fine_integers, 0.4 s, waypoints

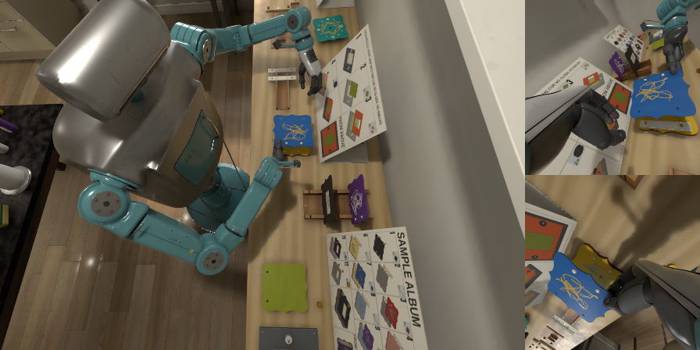R 356 156 919, -20 97 -16, 5 -15 -99, 0, tips 15 42 124, 21 53 125, 3 52 125. L 394 375 977, 1 -21 -98, -84 53 -12, 23, tips 15 -28 124, 21 -66 126, 4 -66 126. Base. Camera 472 -216 1718, -16 28 -95, 94 32 -6
35580,15593,91945,-17247,-1939,1392,0,1474,4168,12374,2065,5256,12476,255,5187,12507,39427,37540,97746,14418,-26681,2929,2347,1548,-2787,12398,2136,-6647,12558,371,-6622,12573,0,0,0

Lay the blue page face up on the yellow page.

35609,15714,89018,-17225,-1938,1373,54,1674,7568,10474,1896,3137,11341,523,3808,11717,39010,40391,92191,12816,-29306,2627,3253,1463,-2275,12480,2134,-7075,12559,373,-7037,12573,3,1,-3
